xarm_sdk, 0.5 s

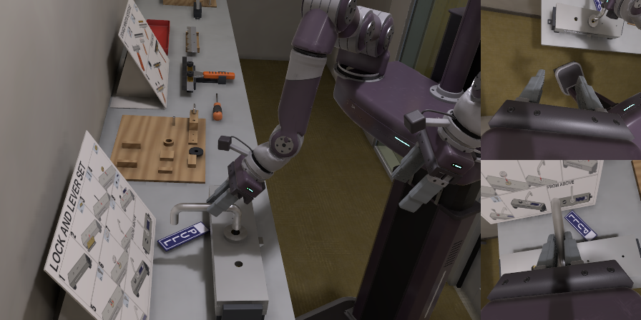R 529 -68 163, 54 -28 -79, -42 -91 2, 18. L 348 254 381, 22 -29 -93, -53 -84 14, 60. Base. Camera 969 685 879, -46 -69 -56, -86 50 8
right.set_servo_cartesian([529.1, -67.5, 162.5, 178.2, -37.5, -24.1])
right.set_gripper_position(163)
left.set_servo_cartesian([347.8, 254.4, 380.5, 171.6, -19.4, -29.3])
left.set_gripper_position(540)
base.move(0.0, 0.0, 0.0)

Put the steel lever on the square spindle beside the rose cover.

right.set_servo_cartesian([529.3, -66.4, 157.9, 178.3, -37.6, -24.0])
right.set_gripper_position(0)
left.set_servo_cartesian([347.6, 254.4, 380.6, 171.6, -19.4, -29.3])
